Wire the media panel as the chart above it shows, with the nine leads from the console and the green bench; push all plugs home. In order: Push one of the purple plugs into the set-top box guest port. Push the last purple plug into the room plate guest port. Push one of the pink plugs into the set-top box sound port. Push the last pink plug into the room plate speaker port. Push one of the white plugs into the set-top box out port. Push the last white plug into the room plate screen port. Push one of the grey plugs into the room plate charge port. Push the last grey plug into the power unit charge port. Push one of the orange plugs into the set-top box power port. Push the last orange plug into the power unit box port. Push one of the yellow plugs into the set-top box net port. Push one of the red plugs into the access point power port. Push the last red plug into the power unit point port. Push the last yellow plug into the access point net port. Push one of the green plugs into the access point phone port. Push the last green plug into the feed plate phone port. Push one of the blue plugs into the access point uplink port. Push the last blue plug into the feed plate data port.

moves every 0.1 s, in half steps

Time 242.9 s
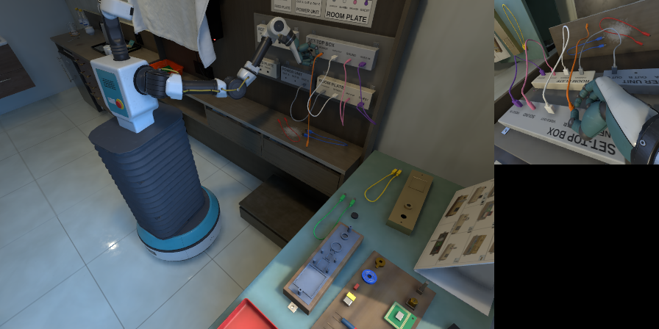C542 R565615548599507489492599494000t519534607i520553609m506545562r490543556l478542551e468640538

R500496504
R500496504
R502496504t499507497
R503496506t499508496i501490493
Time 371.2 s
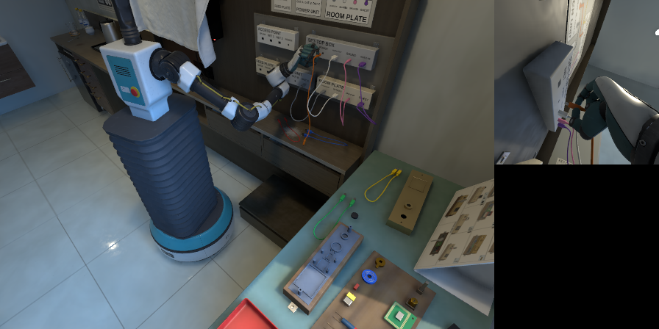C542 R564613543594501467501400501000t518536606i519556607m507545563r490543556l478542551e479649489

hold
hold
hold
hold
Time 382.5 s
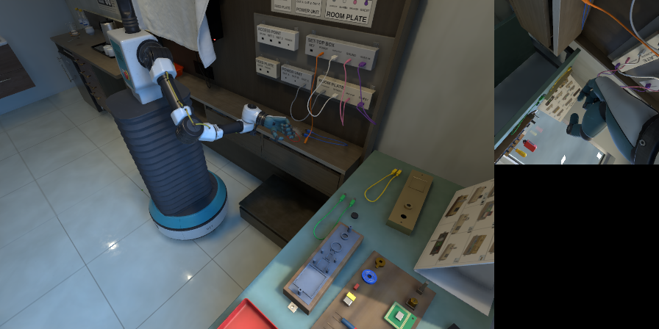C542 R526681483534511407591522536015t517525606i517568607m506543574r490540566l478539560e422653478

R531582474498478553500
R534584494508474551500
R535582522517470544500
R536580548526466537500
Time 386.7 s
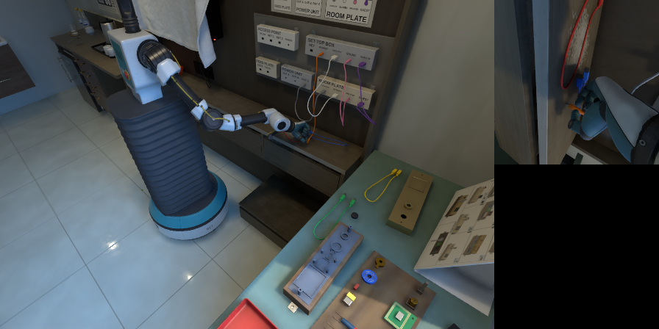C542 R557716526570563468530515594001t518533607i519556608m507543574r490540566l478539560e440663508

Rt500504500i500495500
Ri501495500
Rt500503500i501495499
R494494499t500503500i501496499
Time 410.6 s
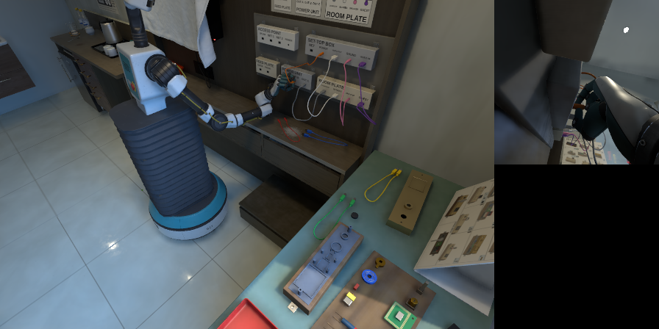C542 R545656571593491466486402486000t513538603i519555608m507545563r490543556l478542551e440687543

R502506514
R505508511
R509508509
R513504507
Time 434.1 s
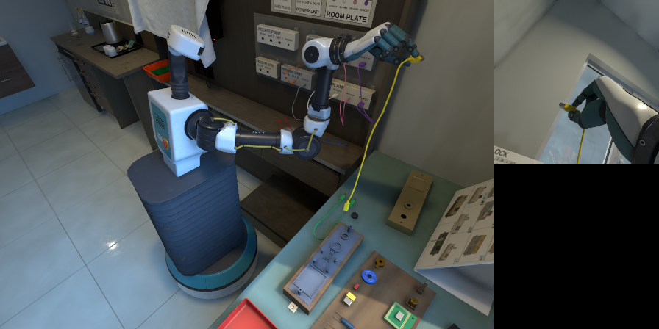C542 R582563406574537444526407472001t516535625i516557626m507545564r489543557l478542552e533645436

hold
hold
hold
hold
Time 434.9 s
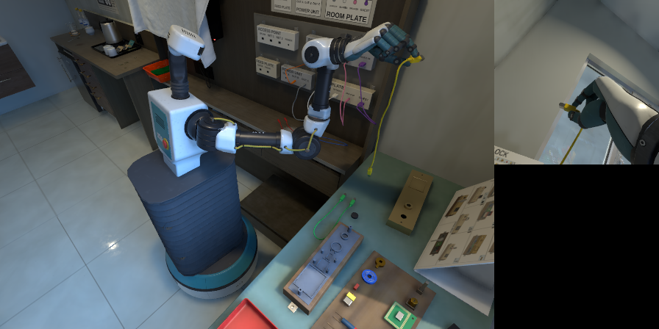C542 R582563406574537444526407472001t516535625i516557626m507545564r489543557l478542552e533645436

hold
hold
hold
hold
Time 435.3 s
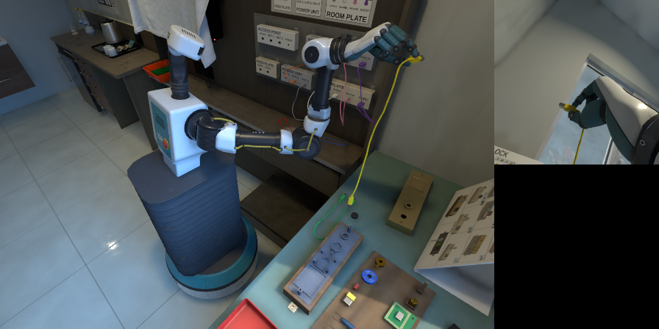C542 R582563406574537444526407472001t516535625i516557626m507545564r489543557l478542552e533645436

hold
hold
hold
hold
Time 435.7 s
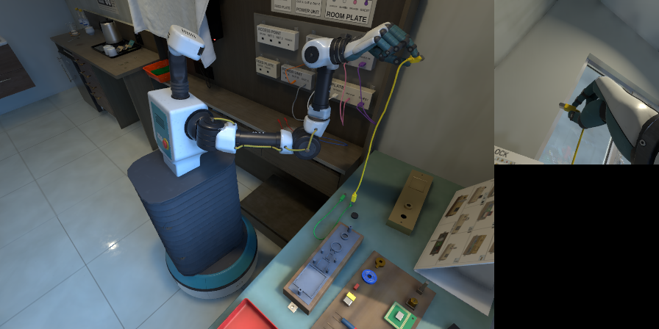C542 R582563406574537444526407472001t516535625i516557626m507545564r489543557l478542552e533645436

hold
B500503501
B499512504
B498522507
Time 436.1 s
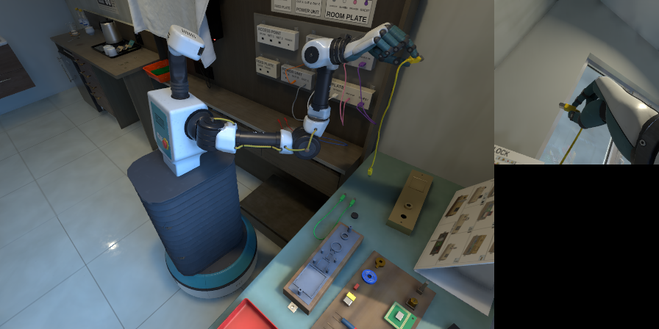C542 R582563407574538445526408472001t516535625i516557626m507545564r489543557l478542552e532645439

B498533511
R489490509 B498542514
B497550516
B496556518
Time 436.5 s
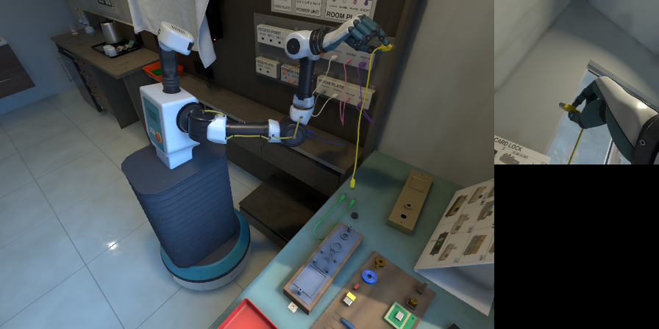C542 R572562429577537448527407474001t516535625i516557626m507545564r489543557l478542552e522644458

B495561520
B495564521
B495567522
B495566522
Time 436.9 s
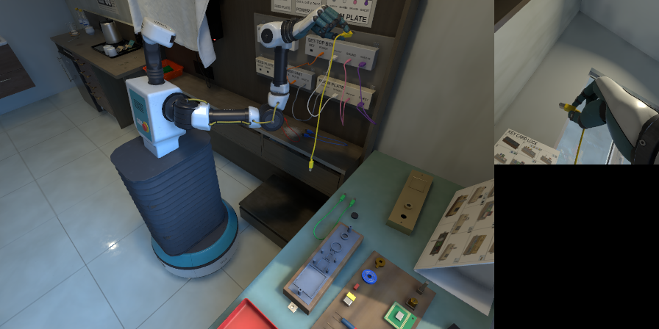C542 R555562459580537453528407475001t516535625i516557626m507545564r489543557l478542552e503645485

B495564522
B496561520
B496555518
B496549516
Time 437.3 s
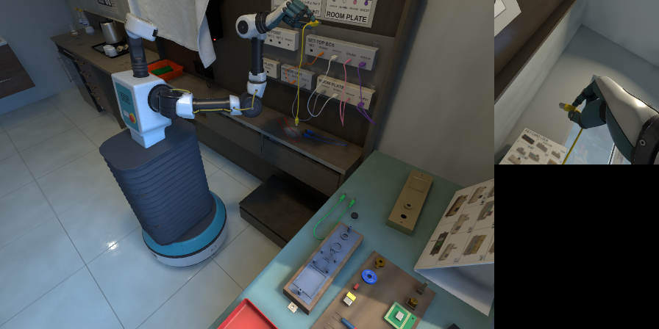C542 R537562488583537457530407477001t516535625i516557626m507545564r489543557l478542552e484645509

B497541514
B498532511
B499521507
B499511503
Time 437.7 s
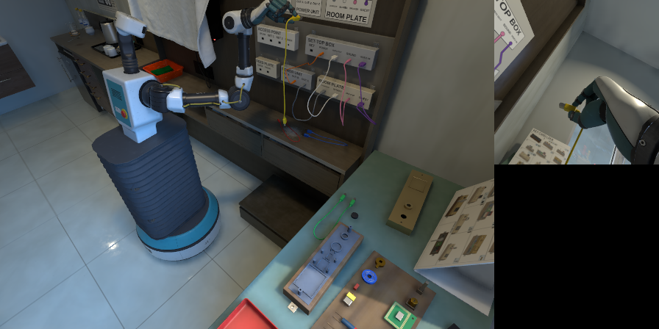C542 R527562503584537460531407478001t516535625i516557626m507545564r489543557l478542552e473645522

hold
hold
hold
hold
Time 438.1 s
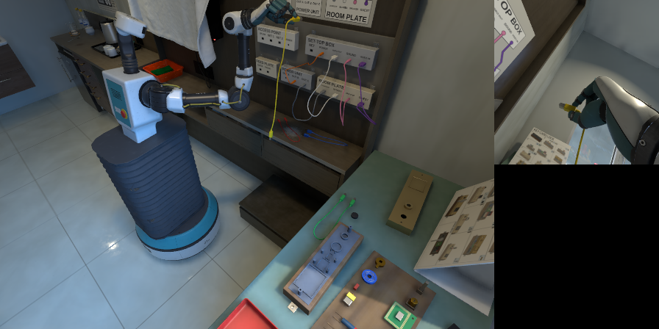C542 R527563503584537460531407478001t516535625i516557626m507545564r489543557l478542552e472645523

hold
hold
hold
hold
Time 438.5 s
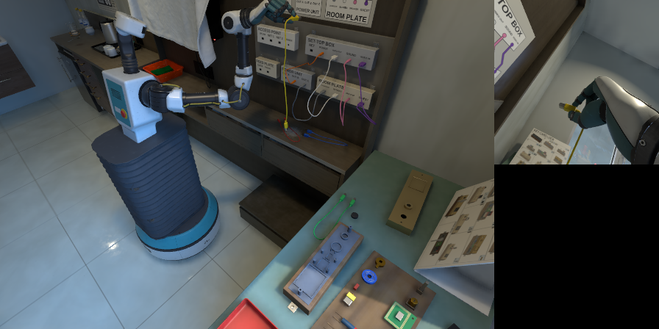C542 R527562504584537461531407478001t516535625i516557626m507545564r489543557l478542552e472645523

hold
hold
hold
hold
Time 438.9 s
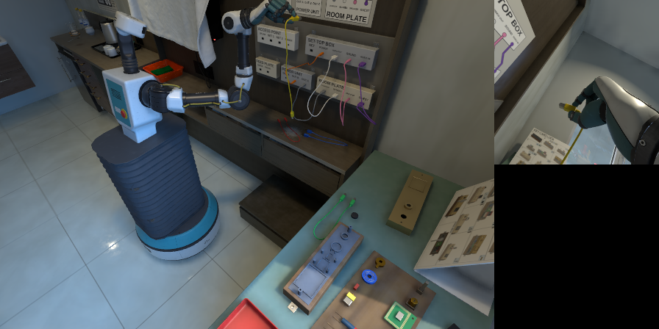C542 R527563504584537460531407478001t516535625i516557626m507545564r489543557l478542552e472645523

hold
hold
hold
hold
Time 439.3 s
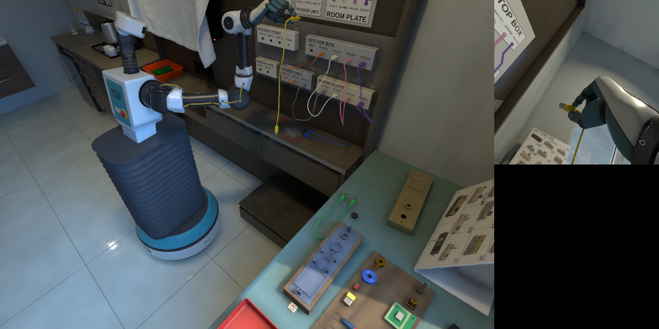C542 R527563504584537460531407478001t516535625i516557626m507545564r489543557l478542552e472645523

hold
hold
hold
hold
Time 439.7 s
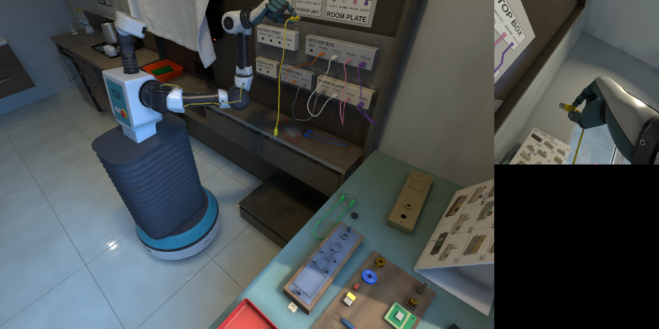C542 R527562504584537460531407478001t516535625i516557626m507545564r489543557l478542552e472645523

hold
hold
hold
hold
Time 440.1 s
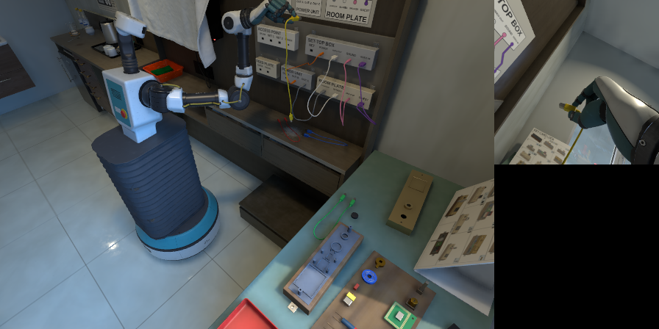C542 R527563504584537460531407478001t516535625i516557626m507545564r489543557l478542552e472645523

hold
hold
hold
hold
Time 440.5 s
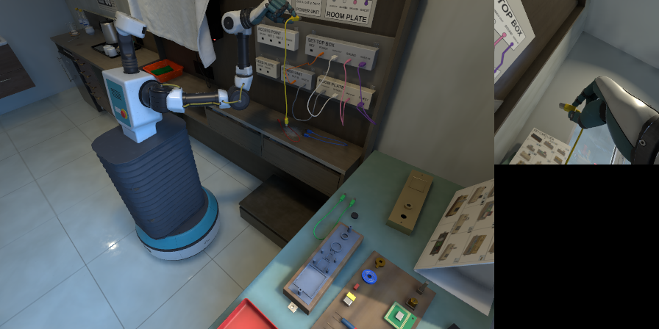C542 R527563504584537460531407478001t516535625i516557626m507545564r489543557l478542552e472645523

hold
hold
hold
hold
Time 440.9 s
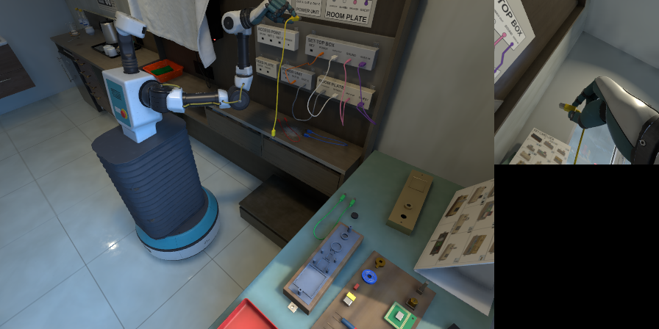C542 R527562504584537460531407478001t516535625i516557626m507545564r489543557l478542552e472645523

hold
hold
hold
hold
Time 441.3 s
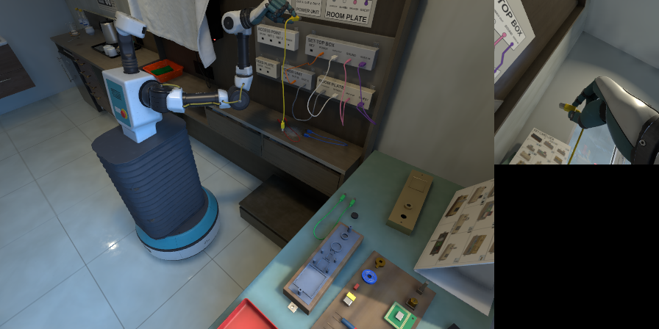C542 R527563504584537460531407478001t516535625i516557626m507545564r489543557l478542552e472645523

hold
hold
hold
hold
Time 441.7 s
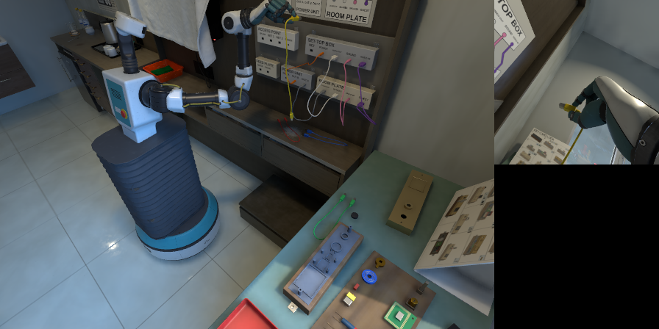C542 R527563504584537460531407478001t516535625i516557626m507545564r489543557l478542552e472645523

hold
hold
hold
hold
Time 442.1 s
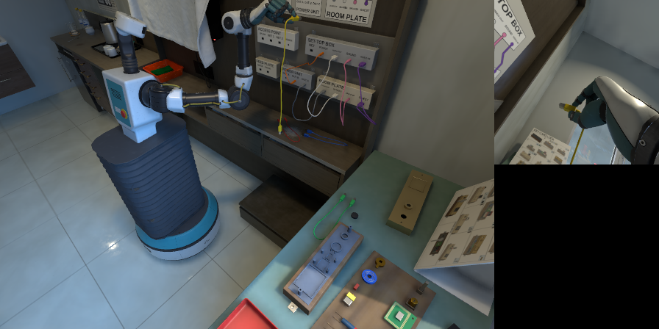C542 R527563504584537460531407478001t516535625i516557626m507545564r489543557l478542552e472645523

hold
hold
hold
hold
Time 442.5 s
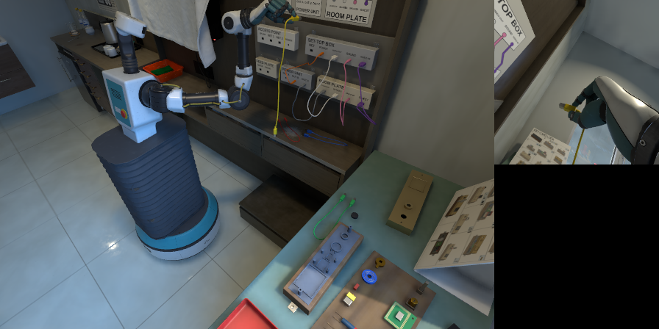C542 R527563504584537460531407478001t516535625i516557626m507545564r489543557l478542552e472645523

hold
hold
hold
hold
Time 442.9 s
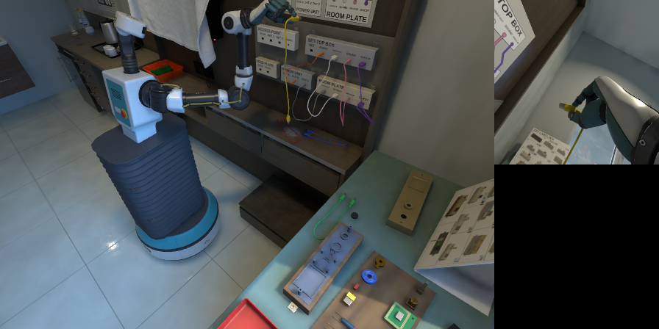C542 R527563504584537460531407478001t516535625i516557626m507545564r489543557l478542552e472645523

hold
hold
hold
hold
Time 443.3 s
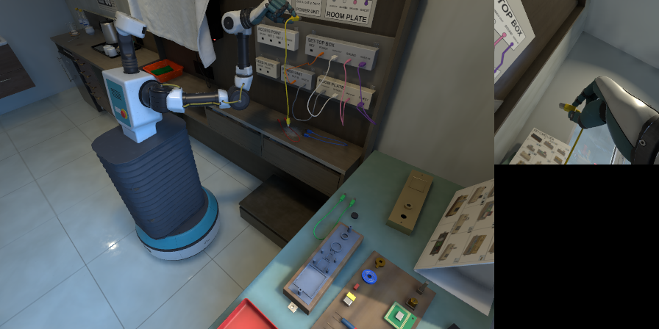C542 R527563504584537460531407478001t516535625i516557626m507545564r489543557l478542552e472645523

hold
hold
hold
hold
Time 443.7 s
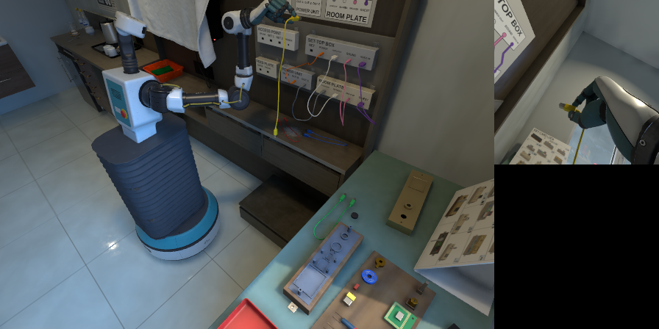C542 R527563504584537460531407478001t516535625i516557626m507545564r489543557l478542552e472645523

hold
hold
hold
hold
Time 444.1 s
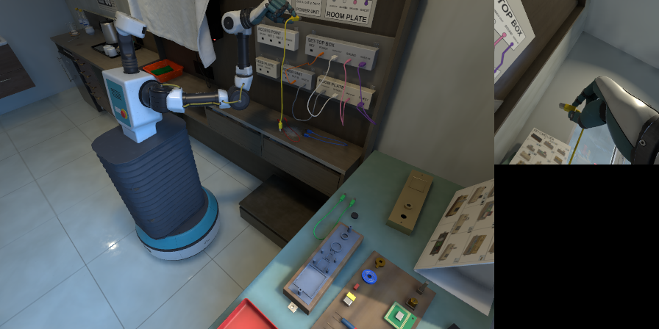C542 R527563504584537460531407478001t516535625i516557626m507545564r489543557l478542552e472645523

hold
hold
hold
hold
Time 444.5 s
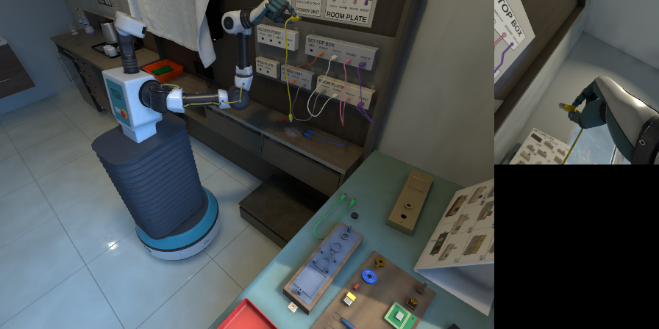C542 R527563504584537460531407478001t516535625i516557626m507545564r489543557l478542552e472645523

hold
R481506524511504489500
R464518552520510478500
R453536582523510469500t500509497i501491497
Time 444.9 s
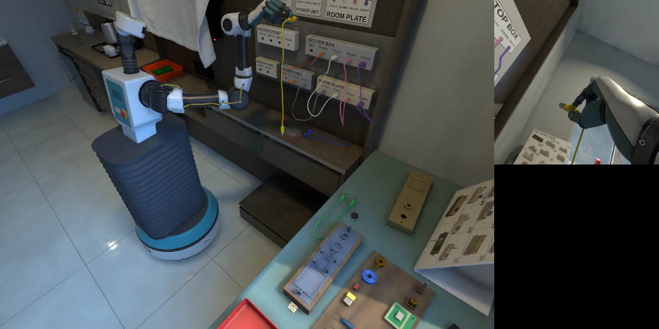C542 R524564508585534460523407471001t516535625i516557626m507545564r489543557l478542552e471649528

R451550596520508463500t501510497i502490497
R467566600508502465500t501512496i502488496m500500499
R489578596495496470500t501513495i502487495r500500499
R516588589481490478500t501515495i502485494m500500499l500500499
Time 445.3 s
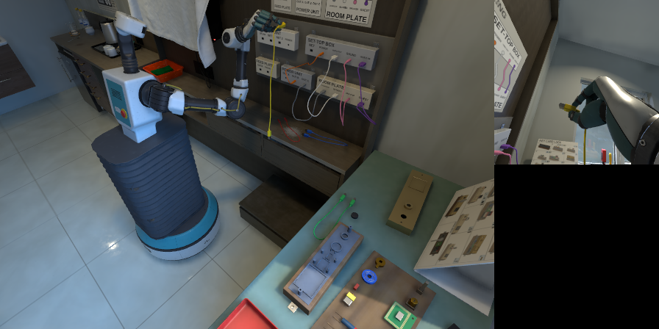C542 R518577528590516460501406465001t516535624i516557626m507545564r489543557l478542552e464668535

R539590580474484485500t502516494i503484493
R558584568471480491500i503485494
R569574557473478495500
R573564544476478499500
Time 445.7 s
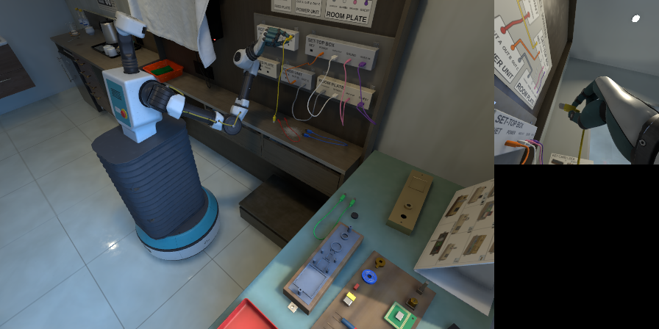C542 R529594543595502470497402483001t516535624i517557625m507545563r490543556l478542551e459682522

R575560536478478502500
R570556532482482504500
R560552531488486503500
R541544527494492503500
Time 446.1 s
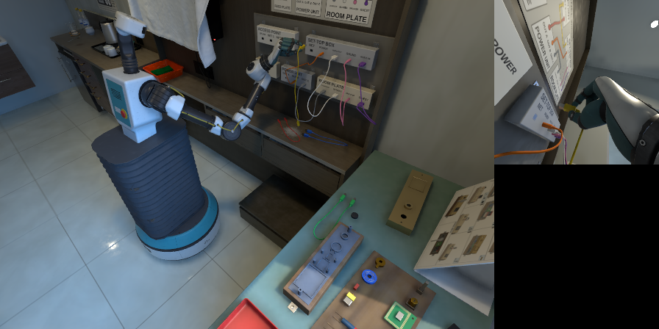C542 R544606550598501482500400495000t516535624i517557625m507545563r490543556l478542551e458683514

R525536521t501511497i501489496m500500499
R512526515t500507498i500493498
R507518509m500500501l501500501
R503506506500498500500t501508498r500500501
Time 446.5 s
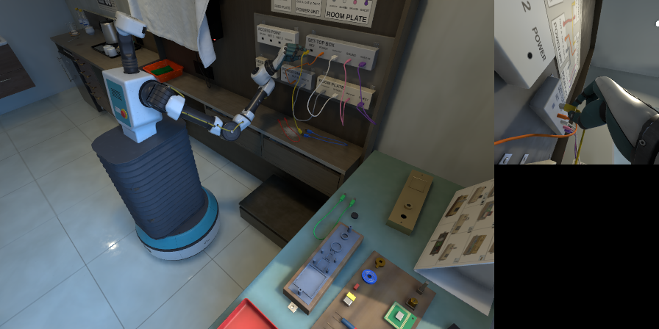C542 R549613554599501484501400496001t516535624i516557626m507545563r490543556l478542551e457684515

hold
hold
hold
hold
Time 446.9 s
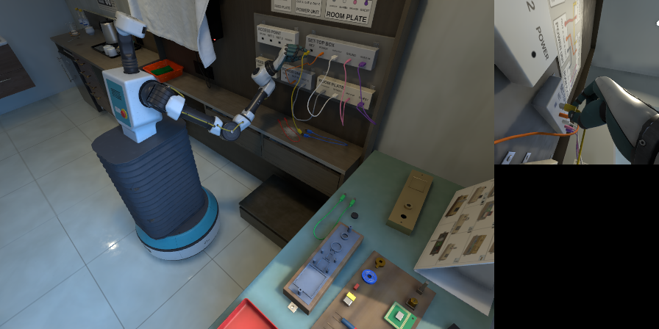C542 R549614554599502484501400496001t516535624i516558626m507545564r490543557l478542552e457684515

R496496498
hold
hold
hold
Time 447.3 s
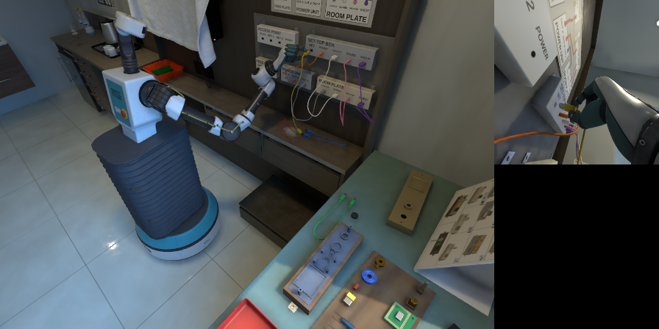C542 R549614554599502484501400496001t516535624i516558626m507545564r490543557l478542552e457684515

R498496502496504498500
R501496506492506497500
R501498508489506495500
R501498506491506495500
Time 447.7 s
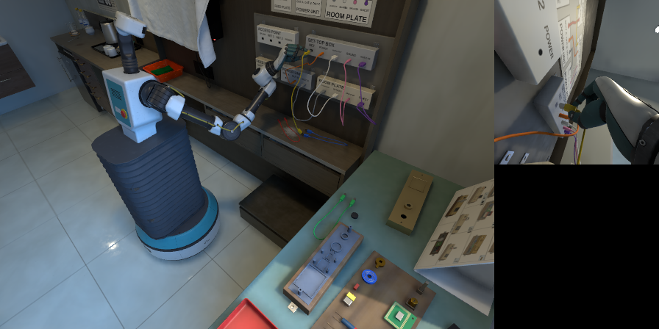C542 R549614555598499481499400500001t516535624i516558626m507545564r490543557l478542552e457684516

R498498502494504497500
hold
R496496500
hold
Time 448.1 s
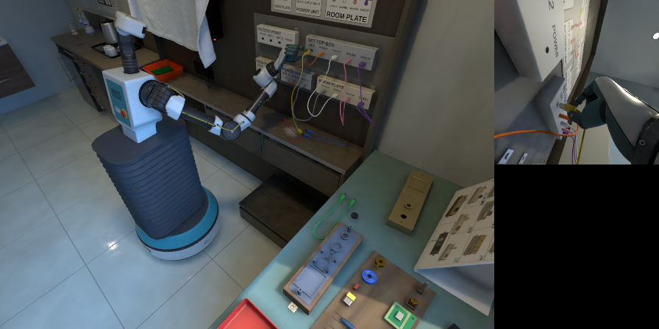C542 R550614555598497479498400503001t516535624i516558626m507545564r490543557l478542552e457684516

hold
R498494500500498500500
hold
R498494500498498500500
R498496502
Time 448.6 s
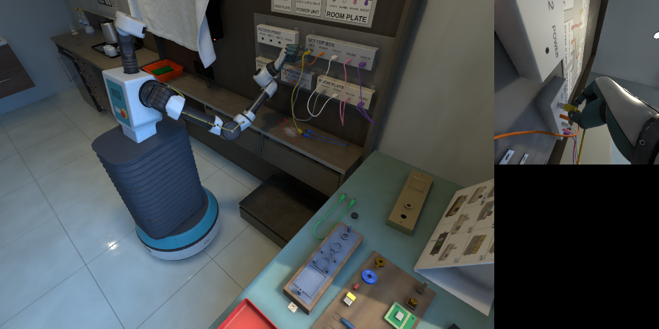C542 R550614556598497480498400503001t516535624i516558626m507545564r490543557l478542552e458684516

R500496502
R500496504
R500496504
R500496504
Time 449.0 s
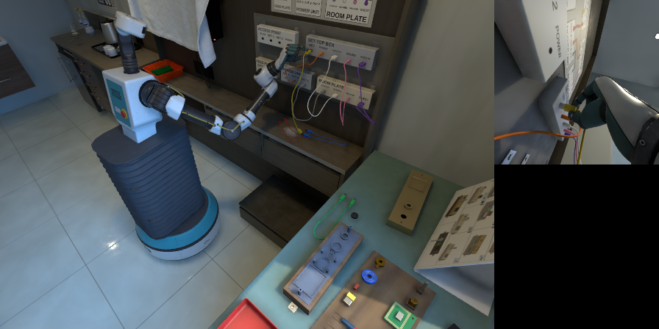C542 R551614556598497481498400504001t516535624i516558626m507545564r490543557l478542552e458684517

R500494504
hold
R498496502
Rt501509497i502490496
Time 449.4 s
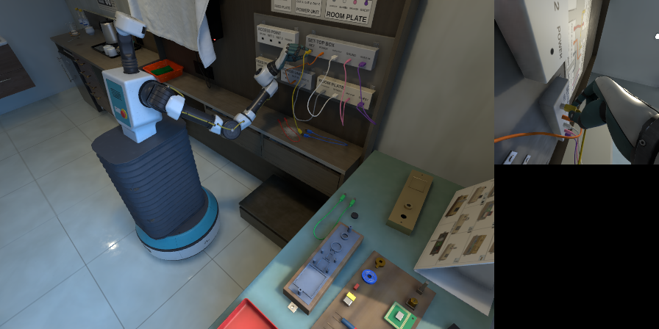C542 R551614557598497481498400504001t516535624i516558626m507545564r490543557l478542552e458683517

Rt501510497i502488496r500500499
Rt501512496i502487495m500500499
Rt501514496i502486495l500500499
Rt503524491i505477490m500499500l501500500
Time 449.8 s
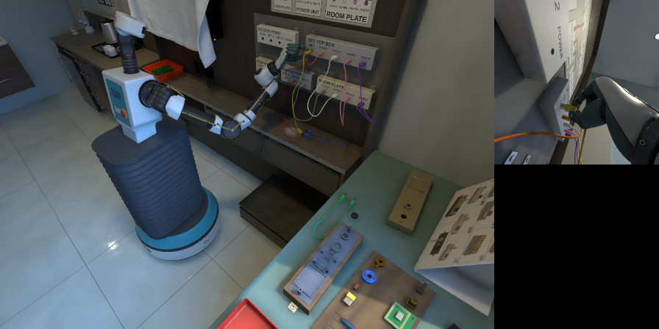C542 R551614557598497481498400504001t515535624i516557625m507545563r490543556l478542551e458683517

Rt505535483i507466481m500500501
R500498502t505537480i508464478
R505500506i508463478m500500499
R509502511m500500499
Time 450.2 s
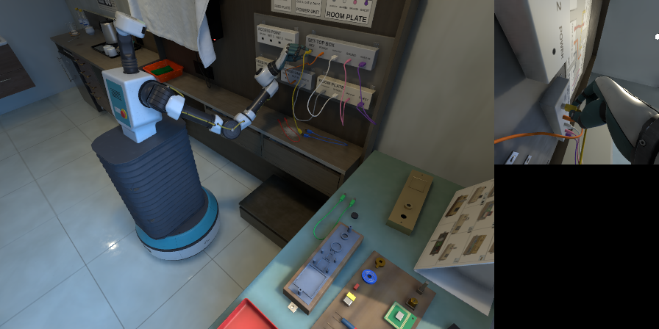C542 R552614557598497480498400504000t515537624i516557626m507545563r490543556l479542551e458683518

R514506515t506535481l500500499
R514508515
R516510516
R518510516
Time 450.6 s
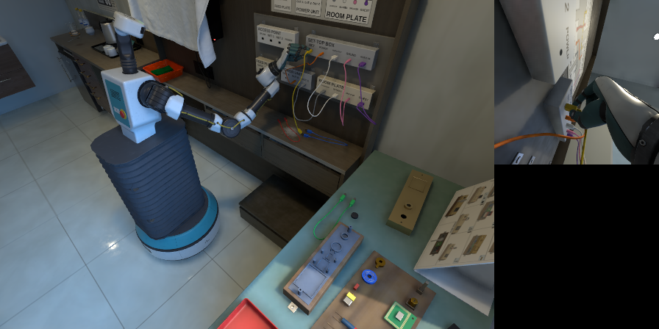C542 R553614559598496480497400504000t515538624i516558626m507545563r490543556l478542551e458683520

hold
Rt505535481
hold
hold
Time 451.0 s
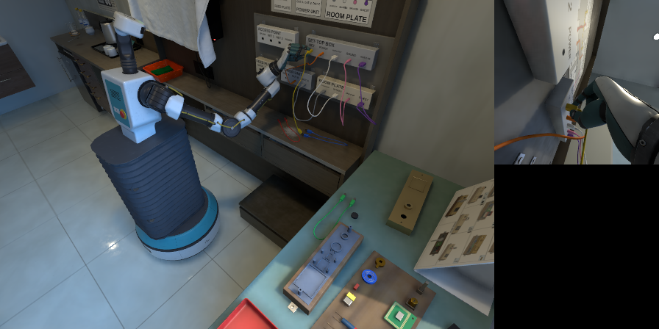C542 R553614559598496480497400503000t514538623i516558626m507545563r490543556l478542551e458682521

R504502504500500500500t503519493i504479492
R498496500t501500500i500499500
R498496500t500498500i499502500
R496496502t500496499i498503499
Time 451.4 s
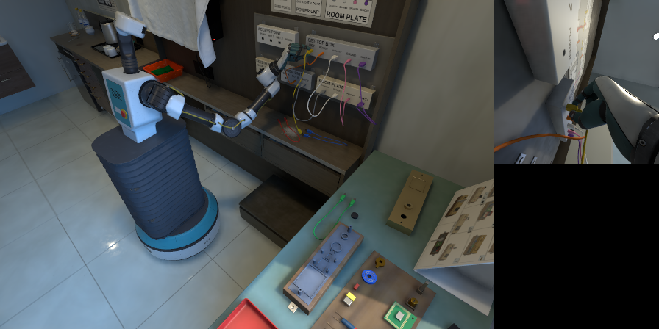C542 R553614559598496480496400503001t514536624i516560627m507545563r490543556l478542551e458682520

R486496502t500490500i498508499m500500502r500499502l500499501
R472494501t501490501i499508499m500499505r500499504l500498505
R457494507t501494501i499505499m500499504l500499504
R443494513502498498500i500501500m499499506r500499506l501498504
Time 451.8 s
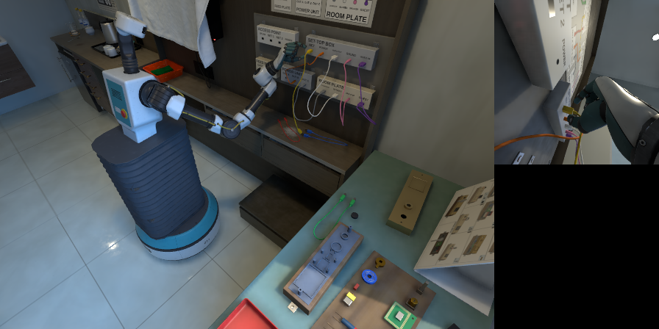C542 R548614561598496480497400503014t515527624i515568625m507544567r490541560l478540555e457685520

R430490524504494496500i500499500m499500505l501499504
R421484533507492495500m500500505r500499505l501499504
R414478538513488492500m500500502r500500502
R410474538517484492500m500500502r500500502
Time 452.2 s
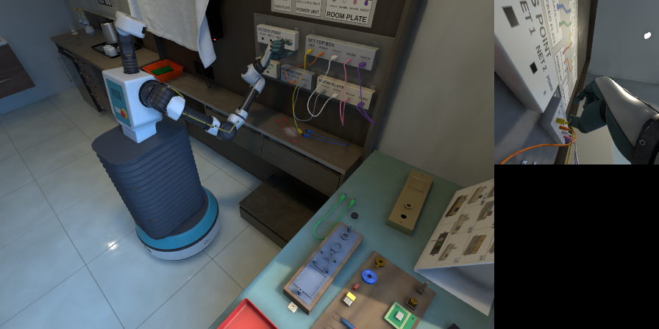C542 R532612567599493487493400496014t515527624i515568625m506543572r490540565l479539559e451690525

R417476530519482494500i500499500m500500502
R432482520518484496500
R459488509512490499500
hold
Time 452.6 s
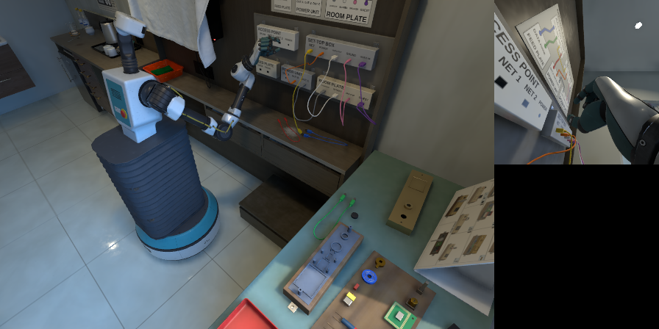C542 R521609571600492495492401485013t515527624i515568625m506543574r490540566l479539559e445695531

hold
hold
Rt500498500i500502500
Rt500491502i499511502
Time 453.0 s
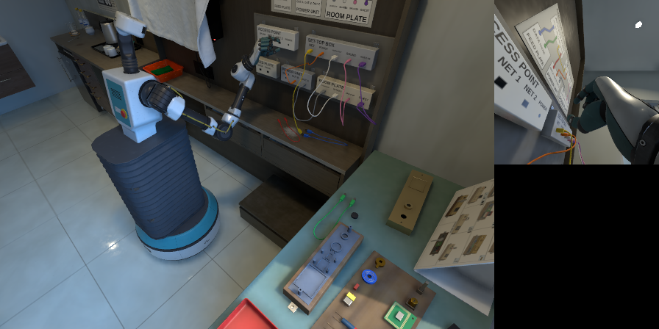C542 R521609571600492495492401485014t515527624i515568625m506543574r490540566l479539559e445695531

Rt500477502i499525502
Rt500468500i500531499
Rt500471497i501525496
hold
